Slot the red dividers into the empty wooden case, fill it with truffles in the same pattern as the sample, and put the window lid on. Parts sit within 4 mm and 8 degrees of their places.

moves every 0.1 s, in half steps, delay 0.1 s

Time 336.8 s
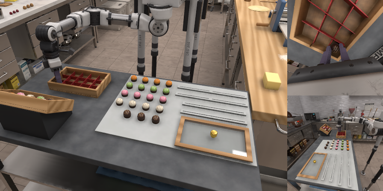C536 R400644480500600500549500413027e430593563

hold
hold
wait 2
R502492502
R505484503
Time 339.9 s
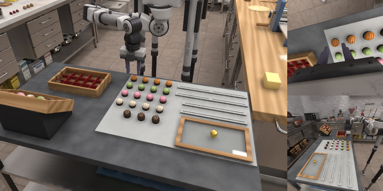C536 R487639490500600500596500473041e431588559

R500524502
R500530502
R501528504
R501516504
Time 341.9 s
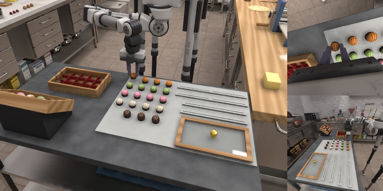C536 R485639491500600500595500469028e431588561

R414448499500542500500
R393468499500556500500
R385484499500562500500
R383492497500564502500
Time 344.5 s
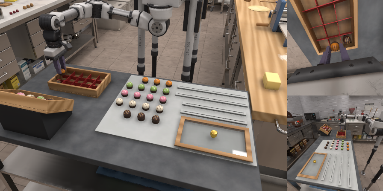C536 R402638490500600500473500404028e432587573

R498532500
R500520500
R500508500
R500502500500500500510
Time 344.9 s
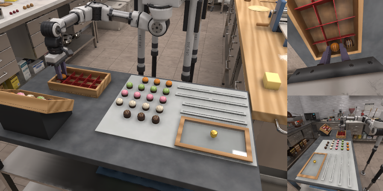C536 R401643490500600500473500404028e432590573

R500500500500500500504
hold
hold
hold
hold
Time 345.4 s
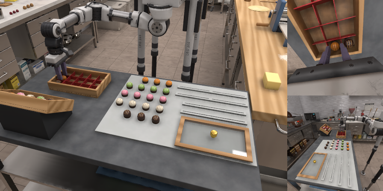C536 R401644490500600500472500404032e432590573

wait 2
R500484500
R506468499500498500500
R536456488500492500500
R572456472500484500509
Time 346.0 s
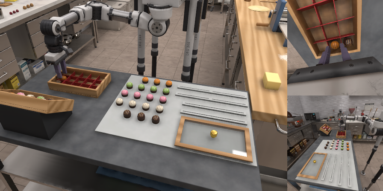C536 R402640490500600500473500404032e432588573

R600468459500474500500
R617484456500466500500
R625492454500462500500
R626496451502462498500
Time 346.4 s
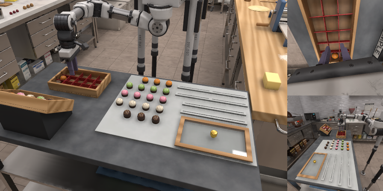C536 R422633482499600500491500400039e432584570

R626500451502464498500
R626502451500464498500
R626504451500462498500
R625508452500462500500
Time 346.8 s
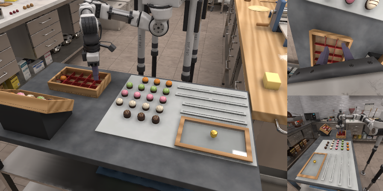C536 R450633471500600500520500402041e432582558

R617514456500466500500
R600520461500470498500
R566524475500480498500
R534524486500490498500
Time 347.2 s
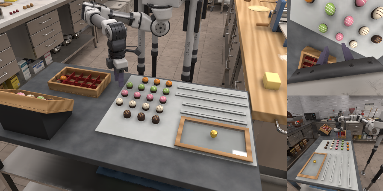C536 R475636462499600500545501410041e434583540

R513514495
R504506499
hold
hold
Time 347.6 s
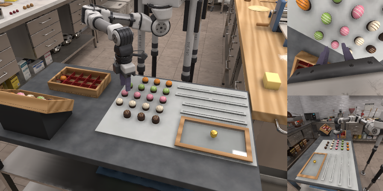C536 R480639460500600500549500413041e434584537

hold
R498512500500500500495
R498524502
R500528502
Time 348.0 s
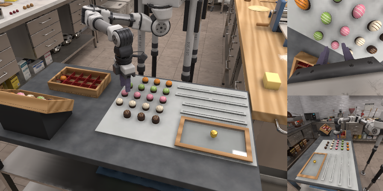C536 R479642460500600500548500413037e434586537

R500526502
R500516500
R500506500
R500500500
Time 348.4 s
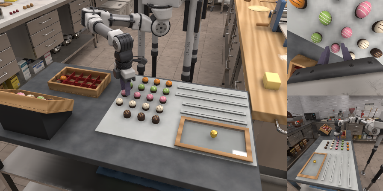C536 R480645460500600500548500413036e434587537

R500500500500500502489
hold
hold
hold
